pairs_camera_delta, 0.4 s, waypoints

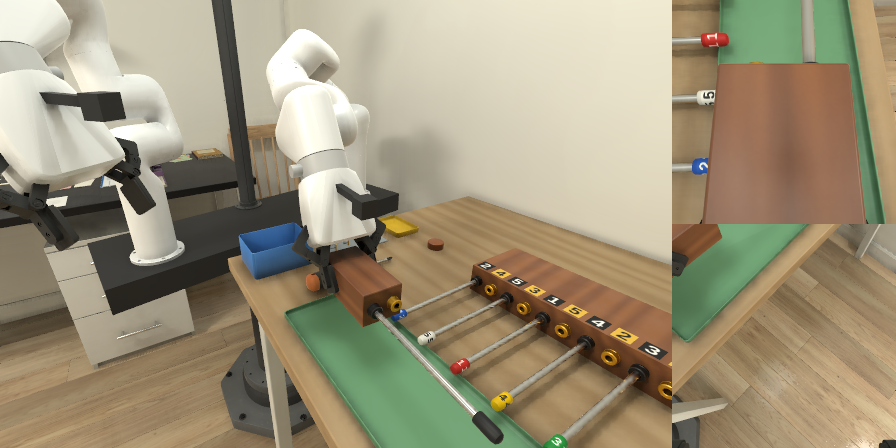R -252 -8 382, 48 85 21, -32 39 -86, 89. L 21 72 518, 25 97 -6, -89 20 -41, 60. Camera 371, -3 -92 -40

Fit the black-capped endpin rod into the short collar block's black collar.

R: position x=+1 y=+0 z=-1 rotation rx=-0.1 ry=-0.2 rz=+0.1 | L: position x=-12 y=+56 z=+12 rotation rx=-0.7 ry=-3.1 rz=-1.7 grip=-20
